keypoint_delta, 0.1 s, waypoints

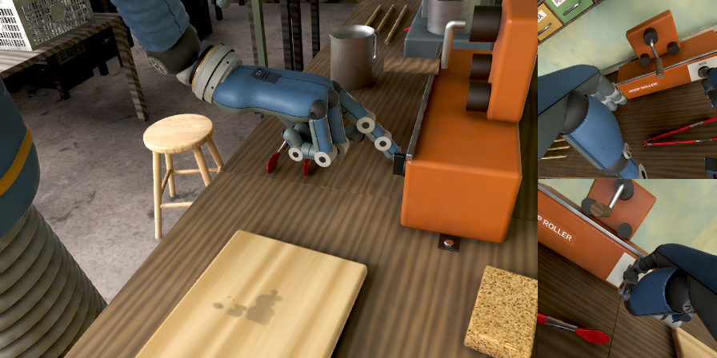R 63 416 613, 35 93 -14, 86 -38 -34, 0, tips 56 124 151, 52 171 197, 9 64 103, -18 60 95. L -10 194 875, 0 100 0, -100 0 2, 154, tips 26 17 196, 37 -167 198, 7 -168 200, -22 -169 194. Camera 461, -5 57 82, 100 9 0

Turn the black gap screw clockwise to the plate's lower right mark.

R497499488498501500498501499t499502500i498505496m500500500r500500500 L500500500500500500500499500
